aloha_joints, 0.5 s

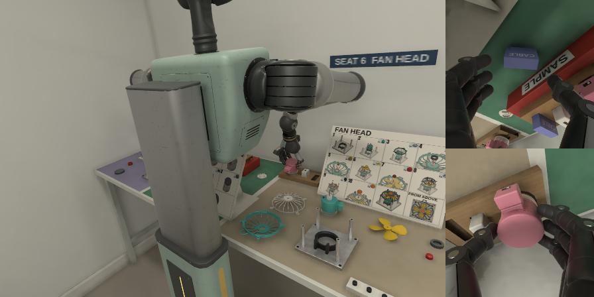R joints 80 7 -106 80 -60 -21 86, 570 44 78, 28 10 -95, 23 96 17, 54, tips 0 -36 145, 23 30 146, 0 36 147, -23 30 146. L joints 95 77 -124 119 -58 -11 -15, 387 376 98, 6 -8 -99, 80 61 0, 72, tips 0 46 145, 23 -44 147, 0 -44 147, -23 -44 147. Torso joints 827. Base. Camera -481 -543 655, 66 65 -37, 66 -74 -12
[1.667, 1.339, -2.166, 2.081, -1.011, -0.193, -0.256, 0.57, 0.000, 0.046, 0.145, 0.023, -0.044, 0.147, 0.000, -0.044, 0.147, -0.023, -0.044, 0.147, 1.395, 0.122, -1.858, 1.405, -1.042, -0.368, 1.496, 0.43, 0.000, -0.036, 0.145, 0.023, 0.030, 0.146, 0.000, 0.036, 0.147, -0.023, 0.030, 0.146, 0.827, 0.000, 0.000, 0.000]

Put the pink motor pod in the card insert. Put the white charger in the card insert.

[1.585, 1.295, -2.184, 2.018, -0.915, -0.212, -0.300, 0.54, 0.000, 0.045, 0.145, 0.023, -0.043, 0.146, 0.000, -0.042, 0.147, -0.023, -0.042, 0.147, 1.383, 0.121, -1.865, 1.395, -1.034, -0.373, 1.488, 0.31, 0.000, -0.033, 0.145, 0.023, 0.031, 0.146, 0.000, 0.031, 0.146, -0.023, 0.031, 0.146, 0.827, 0.000, 0.000, 0.000]
